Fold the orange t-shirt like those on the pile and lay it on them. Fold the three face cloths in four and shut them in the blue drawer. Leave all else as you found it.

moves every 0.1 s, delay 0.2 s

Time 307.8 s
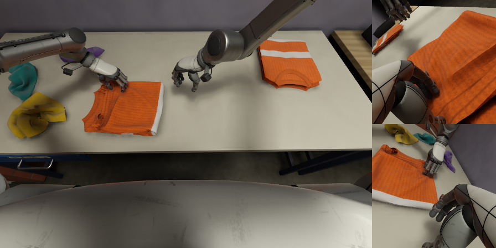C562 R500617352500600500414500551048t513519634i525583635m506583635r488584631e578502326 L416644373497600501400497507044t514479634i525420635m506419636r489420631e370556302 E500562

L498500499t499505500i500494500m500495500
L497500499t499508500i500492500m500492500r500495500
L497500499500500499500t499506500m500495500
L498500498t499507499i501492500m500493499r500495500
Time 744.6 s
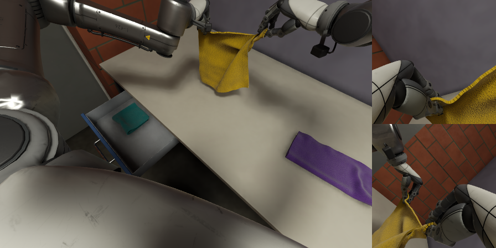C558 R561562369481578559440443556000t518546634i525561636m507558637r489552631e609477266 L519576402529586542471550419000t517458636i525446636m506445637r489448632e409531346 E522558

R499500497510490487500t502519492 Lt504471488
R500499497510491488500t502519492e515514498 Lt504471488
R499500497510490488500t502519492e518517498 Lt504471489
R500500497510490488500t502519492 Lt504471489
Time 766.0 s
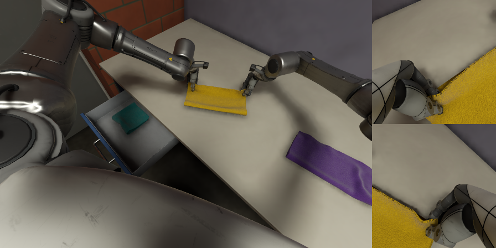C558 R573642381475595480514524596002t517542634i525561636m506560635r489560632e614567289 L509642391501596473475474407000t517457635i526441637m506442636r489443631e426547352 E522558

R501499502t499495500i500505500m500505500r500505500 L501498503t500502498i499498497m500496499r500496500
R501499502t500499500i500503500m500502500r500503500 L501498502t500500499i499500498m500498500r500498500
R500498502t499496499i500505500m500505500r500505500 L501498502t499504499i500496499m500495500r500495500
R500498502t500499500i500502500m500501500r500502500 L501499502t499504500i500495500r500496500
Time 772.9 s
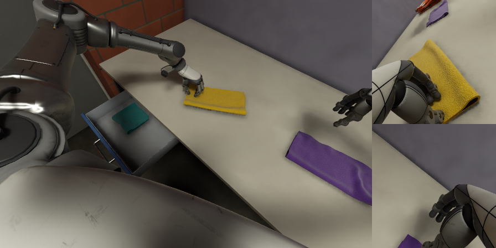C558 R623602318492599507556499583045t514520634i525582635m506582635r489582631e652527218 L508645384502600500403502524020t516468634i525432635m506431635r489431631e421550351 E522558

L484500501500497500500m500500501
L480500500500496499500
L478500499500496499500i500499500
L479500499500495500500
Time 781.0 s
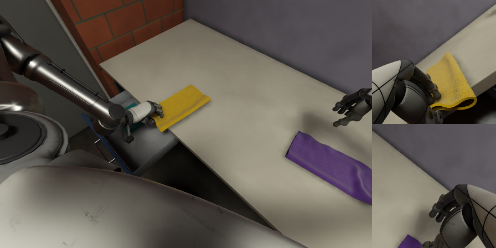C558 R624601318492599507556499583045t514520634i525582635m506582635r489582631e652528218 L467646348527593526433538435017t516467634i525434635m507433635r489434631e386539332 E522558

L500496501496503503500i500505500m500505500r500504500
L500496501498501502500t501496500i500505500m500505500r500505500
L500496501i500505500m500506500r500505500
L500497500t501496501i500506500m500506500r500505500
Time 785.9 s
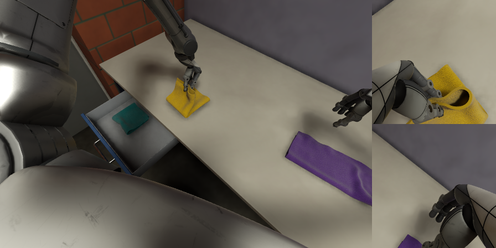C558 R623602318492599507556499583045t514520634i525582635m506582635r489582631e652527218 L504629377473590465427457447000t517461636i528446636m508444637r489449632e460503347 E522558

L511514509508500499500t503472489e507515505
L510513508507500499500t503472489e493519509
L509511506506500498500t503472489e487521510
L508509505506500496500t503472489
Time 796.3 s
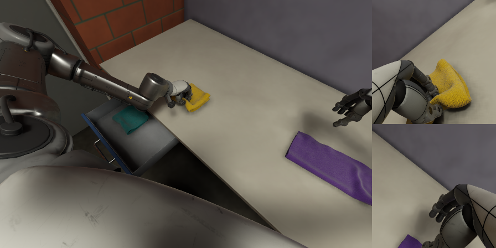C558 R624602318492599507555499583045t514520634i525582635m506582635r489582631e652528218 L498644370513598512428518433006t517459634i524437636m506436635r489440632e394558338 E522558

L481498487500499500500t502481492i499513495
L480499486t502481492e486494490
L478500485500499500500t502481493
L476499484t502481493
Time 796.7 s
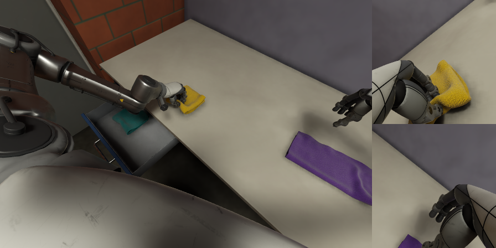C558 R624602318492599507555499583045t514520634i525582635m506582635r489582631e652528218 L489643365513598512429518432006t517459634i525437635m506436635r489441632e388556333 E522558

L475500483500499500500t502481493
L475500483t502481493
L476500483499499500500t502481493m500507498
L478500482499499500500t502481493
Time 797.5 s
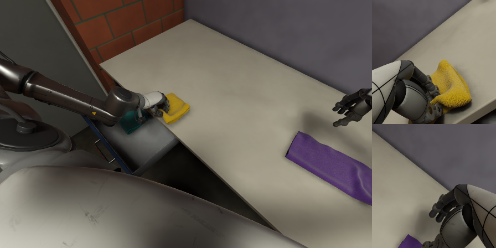C558 R624602318492599507555499583045t514520634i525582635m506582635r489582631e652528218 L470643351513598513431518430006t517459634i526437635m507436635r489441632e372551318 E522558

L482504482t502480492
L482506483t502480492
L484507484500500499500t502480492
L486507486501501499500t502480492
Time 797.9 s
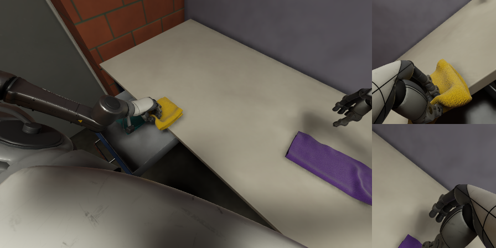C558 R624601318492599507555499583045t514520634i525582635m506582635r489582631e652528219 L462645344514598514431520431006t517459634i526437635m507436635r489442632e368549312 E522558

L488507489501501499500t502480492
L491509491501500499500t502480492
L493510492501500499500t502480492
L493512493501500498500t502480492
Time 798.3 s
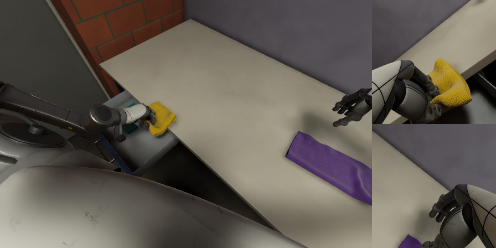C558 R624601318492599507555499583045t514520634i525582635m506582635r489582631e652528219 L458648339515598515430521432006t517459634i526437635m507436635r489442632e365549308 E522558

L494514493t502480492
L495515494501500499500t502480492
L495515494501500499500t502480492
L494514494502500498500t502480492e501510500
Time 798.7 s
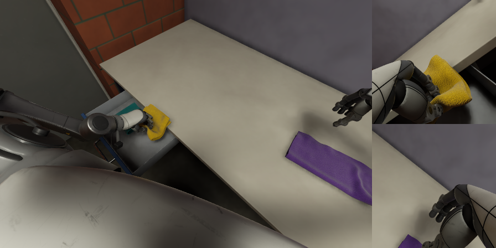C558 R624601318492599507555499583045t514520634i525582635m506582635r489582631e652528219 L455653337517597517431524432006t517459634i526437635m507436635r489442632e364554306 E522558

L495513494t502480492
L495512495501500499500t502480492
L495512495501500499500t502480492
L495511494502500498500t502480492
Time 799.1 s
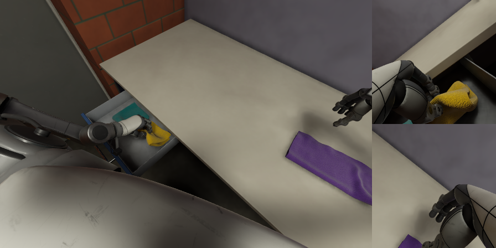C558 R624601318492599507555499583045t514520634i525582635m506582635r489582631e652528218 L453659335519596519432527432006t517458634i526437635m507436636r489442632e365557306 E522558

L495511495t502480492
L496509496501500499500t502480492
L498506497t502480492
Lt502480492
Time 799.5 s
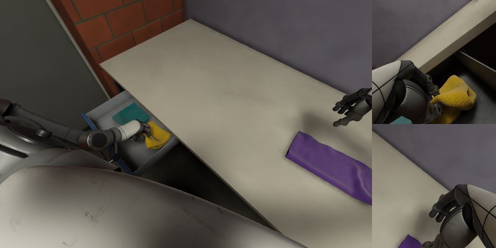C558 R624601318492599507555499583045t514520634i525582635m506582635r489582631e652528219 L451664333521595521432530433006t517458634i526437635m507436636r489442632e364561305 E522558

Lt502480492
Lt502480492
Lt502480492
Lt502480492
L500499499501500499500t502480492
L499500498501500500500t502480492
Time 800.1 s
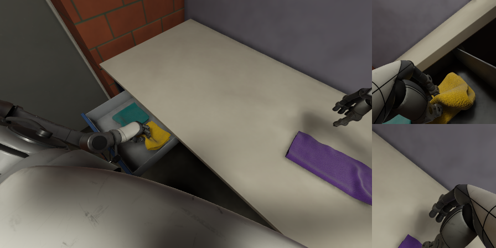C558 R624601318492599507556499583045t514520634i525582635m506582635r489582631e652528219 L451666332522595521432530433006t517458634i526437635m507436636r489442632e364562304 E522558

L498502497499500501500t502480492
L497504496498501502500t502480492
L495505496498500502500t502480492
L495506495498500502500t502480492
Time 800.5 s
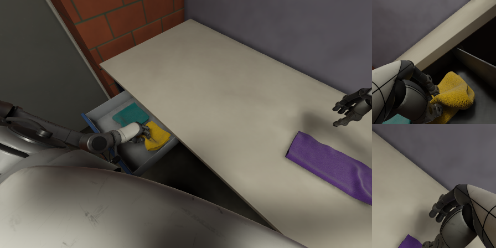C558 R624601318492599507556499583045t514520634i525582635m506582635r489582631e652528219 L450667331521596520432529433006t517458634i526437635m507436636r489442632e364562304 E522558

L496507494497500503500t502480492
L496508495497500504500t502480492
L496508496496500504500t502480492
L497507496497500503500t502480492
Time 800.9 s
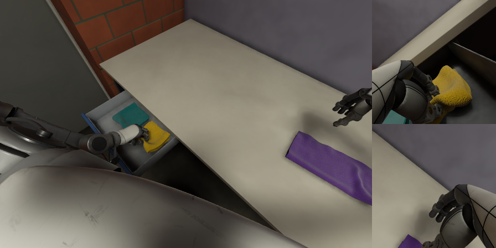C558 R624601318492599507556499583045t514520634i525582635m506582635r489582631e652528219 L448671329516598516431522432006t517458634i526437635m507436635r489442632e364563304 E522558

L498505497498500503500t502480492
L498503498498500502500t502482493i497511496m499506497r500500499
L498501498t500491497i498506498m500503499r500497500
L497500497t499502500i499500500m500499500r500493500
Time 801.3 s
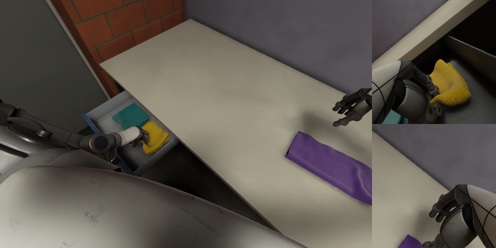C558 R624601318492599507556499583045t514520634i525582635m506582635r489582631e652528219 L447673328513598512430518431006t517459634i525437635m507436635r489442632e365563305 E522558

L497500497t499508500i500495500m500495500r500491500
L498500497t499505500i500498500m500498500r500494500
L498499498t499507500i500495500m500495500r500494500
L498499498t500502500i500498500m500498500r500498500
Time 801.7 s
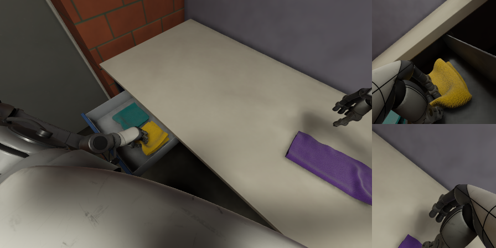C558 R624601318492599507555499583045t514520634i525582635m506582635r489582631e652528219 L446673328513598512430517431016t516465634i525433635m506433635r489434631e364563304 E522558

L498499497t499504500i500494499m500495500r500495500
L498499497t500502500i500496499r500498500
L498499498t499505500i500493500m500493500r500495500
L498499498t500503500i500498500m500496500r500497500
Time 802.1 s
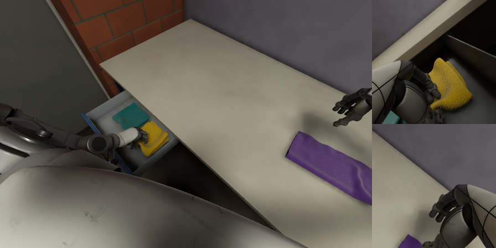C558 R624601318492599507555499583045t514520634i525582635m506582635r489582631e652528219 L445672327513598512430517431024t515469634i525428635m507429635r489429632e364562304 E522558

L498499497t499505500i500496501m500495500r500494500
L498499497i500498500m500498500r500496500
L498499497t499506500i500495500m500496500r500494500
Lt499507500i500494500m500494500r500493500
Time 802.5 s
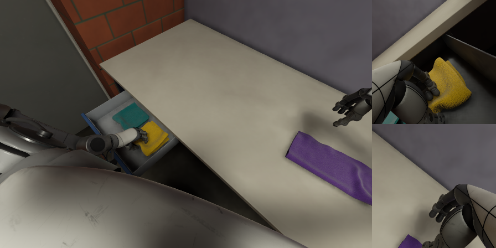C558 R624601318492599507555499583045t514520634i525582635m506582635r489582631e652528219 L444672326513598512430517431034t515474634i525424635m507423635r489423632e364562303 E522558

hold
hold
hold
hold
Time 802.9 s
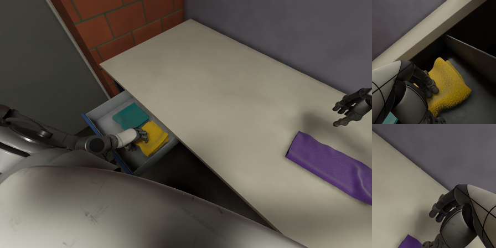C558 R624601318492599507556499583045t514520634i525582635m506582635r489582631e652528219 L444672326513598512430517431047t513481634i525418635m507417635r489416632e364562303 E522558

hold
hold
hold
L501499499
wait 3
E492499
E468495
E436489
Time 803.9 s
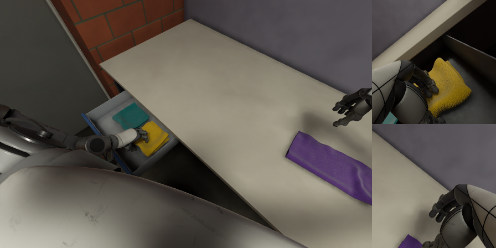C558 R624601319492599507555499583045t514520634i525582635m506582635r489582631e652528219 L444672326513598512430517431047t513481634i525418635m507417635r489416632e364562303 E522558

E407483
E393481
E400482
E426487
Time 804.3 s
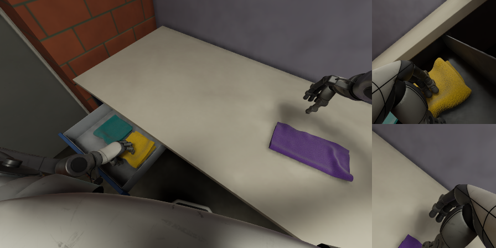C555 R588603353490599504525499597045t514520634i525582635m506582635r489582631e647529268 L416673301508598515457517412047t513481634i525418635m507417635r489416632e347563253 E503555

hold
hold
hold
hold
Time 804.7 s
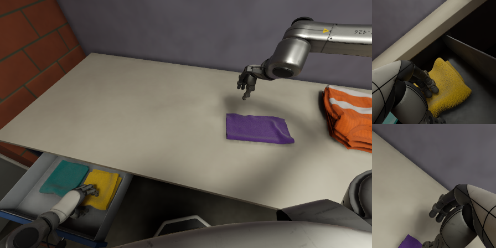C552 R554603370490599501501499600045t514520634i525582635m506582635r489582631e633530303 L401674278504598517480517404047t513481634i525418635m507417635r489416632e346564214 E489552

hold
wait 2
R509504496500500499500 L500497499
R519509492500501498500 L500495499
R528515489500502498500 L501490500501500500500
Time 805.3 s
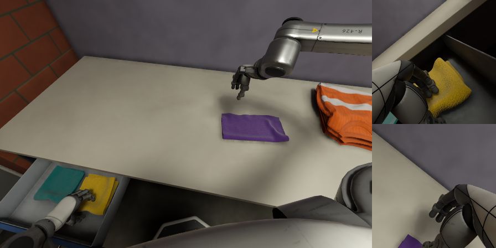C552 R553604371490599501499499600045t514520634i525582635m506582635r489582631e633530303 L400674276504598517481517403047t513481634i525418635m507417635r489416632e346564212 E488552

R535521487499502497500 L501485500
R537525486499502496500 L500482500
R535526487500502496500 L500480500501500500500e498482502
R533528489500502496500 L500477500e499481500
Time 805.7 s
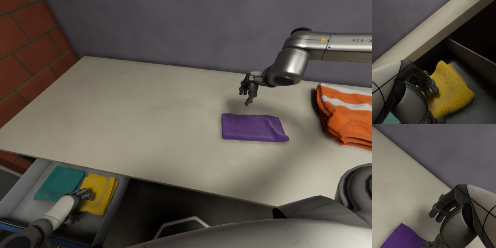C552 R568613366495600500502500600045t514520634i525582635m506582635r489582631e638530295 L400668277504598518481518404047t513481634i525418635m507417635r489416632e345559211 E488552

R532530489499502496500 L501475502r500501500e499480496
R532534489 L501471503499502500500e500475496
R531537490 L502466506499503500500m500501500e500470499
R530540491 L504461510498504501500t500499500
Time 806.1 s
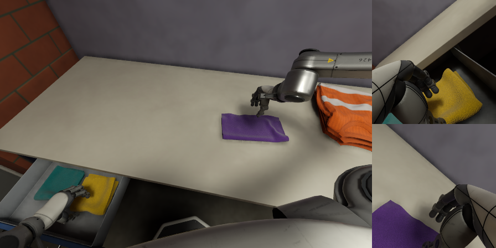C552 R580624362499600500505500600045t514520634i525582635m506582635r489582631e641531290 L400660277504598518480518404047t513481634i525418635m507417635r489417632e345550210 E488552

R527540492 L505460513497504501500i500501500r500501500
R521531494 L506463514497504500500t500496500i500502500
R515518496 L506469515498504500500t500499500i500501500m500501500r500502500
R511508498 L507474516498505501500t500497500i500501500r500501500
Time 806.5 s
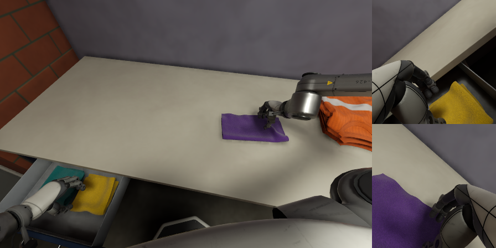C552 R592642358499600499505501600045t514520634i525582635m506582635r489582631e642536289 L401644282503599514475514404046t514480634i525418635m507418635r489418632e345537210 E488552

R507504498 L508478517498505501500t500493499i500504500m500503500r500502500
R506503499 L510481518497504501500t500500499i500501500m500499500
R506502500 L511483519497504501500t500496500i500503500m500501500
R506501501 L512486518498504501500t500502500i500499500m500501500r500501500
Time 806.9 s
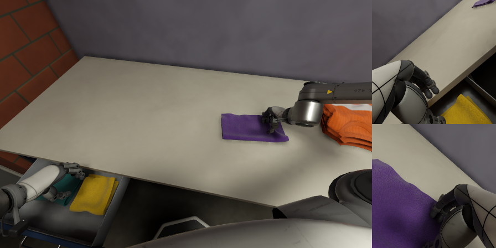C552 R597646358499600500505500600045t514520634i525582635m506582635r489582631e643537288 L405632290503600509467509406038t514475634i525422635m507420635r489420632e346533212 E488552

R505500500 L512489517498504501500t500501501e499500522
R507500499 L514491518498506502500t500501500i500501500m500502500r500502500e499495531
R511500500 L518491523498510502500t500498500m500499500e500494539
R515500501 L524491527498512502500t501492499i500505499m500501500r500502500e502497546
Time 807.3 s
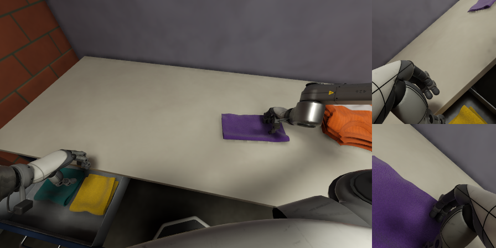C552 R599647358500600500505500600045t514520634i525582635m506582635r489582631e643536287 L410628297503600505462505408039t514476634i525421635m507421635r489421632e345532222 E488552

R518499501 L530491530497513503500t500499500i500501500m500502500
R520499500 L534491532497513503500t500497500i500502500m500502500r500502500
R521499500 L537492532497513502500t500502501i500499501m500500501
R521500501 L539494532498514502500t500500501i500502500m500503500r500502500
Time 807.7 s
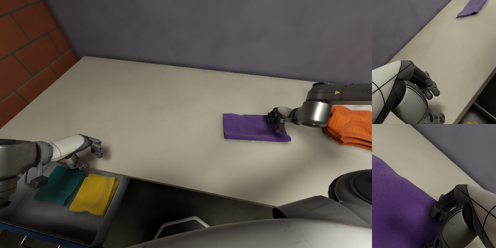C552 R606647359500600500505500600045t514520634i525582635m506582635r489582631e644534285 L421625309500600500445500416033t515472634i525424635m507422635r489423632e348530244 E488552

R519499500 L540495532498514502500t500497500m500502500e528487565
R516499500 L540496530498513502500t500499500m500501500r500501500e532484561
R513499500e499496501 L538497527499513501500t500499500r500501500e534485554
R511498499 L537498526500513500500t500495499i500503500m500502500r500502500
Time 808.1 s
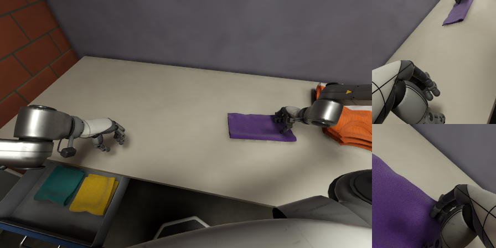C552 R614647359500600500505500600045t514520634i525582635m506582635r489582631e644533283 L438622323496600496429494429030t515471634i525426635m506424635r489425632e359525271 E488552

R509496499 L536499525501513499500t500499500i500501500m500501500
R508496499 L537500524501513499500i500502500m500504500r500502500
R507495499 L538501523501512499500t500497500m500501500
R507495499 L539501521501512499500t500500501m500501500r500501500
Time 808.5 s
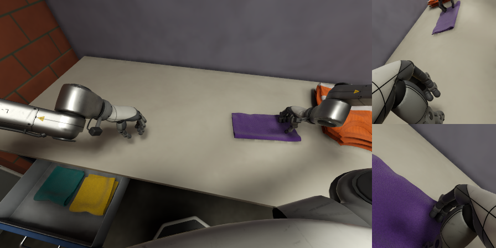C552 R619646359500600500505500600045t514520634i525582635m506582635r489582631e644531282 L454623334495600496417493445026t515469634i525428635m506425635r489427631e374519290 E488552

R506494499 L541501520501513499500t500499500m500501500r500501500
R505491498 L542501519501512499500t500495498i500503499m500503499r500501500
R505488495 L543501518501511498500t500500499i500501500m500503500
R504483493 L545502517502510498500t500501500i500501500r500501500
